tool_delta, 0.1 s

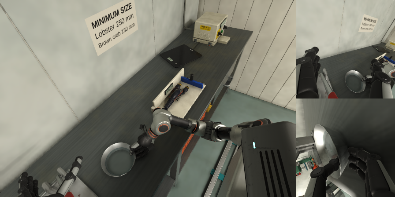R -145 832 385, -66 69 -30, 63 72 28, 12, tips 0 -16 145, 23 15 146, 0 15 146, -23 15 146. L -318 474 172, -29 20 94, 94 -11 31, 126, tips 0 76 145, 23 -74 147, 0 -74 147, -23 -74 147. Base. Camera 864, -6 73 68, 100 9 0

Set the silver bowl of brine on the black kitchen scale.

R500502503500501500491t500505500i500495500m500495500r500495500 L500500500
